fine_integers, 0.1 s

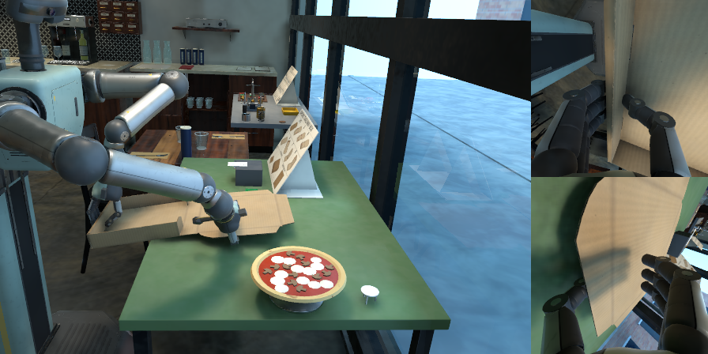R 640 -125 848, 16 74 -66, -20 67 71, 64, tips 0 -42 145, 23 40 147, 0 40 147, -23 40 146. L 212 -8 795, -17 -9 -98, 99 0 -17, 5, tips 0 12 144, 23 -11 146, 0 -11 146, -23 -11 146. Base. Camera 656 -1282 1459, 6 93 -36, 100 -5 4
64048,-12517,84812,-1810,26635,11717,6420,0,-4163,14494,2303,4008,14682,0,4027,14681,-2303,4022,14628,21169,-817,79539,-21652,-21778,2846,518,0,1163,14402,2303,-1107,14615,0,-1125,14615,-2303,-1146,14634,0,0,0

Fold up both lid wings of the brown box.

64029,-12489,84898,-1770,26672,11699,6448,0,-4177,14496,2303,3974,14680,0,4068,14680,-2303,4031,14621,21192,-837,79716,-21555,-21708,3028,0,0,-48,13889,2303,-481,14388,0,-412,14316,-2303,-356,14330,6,-1,2
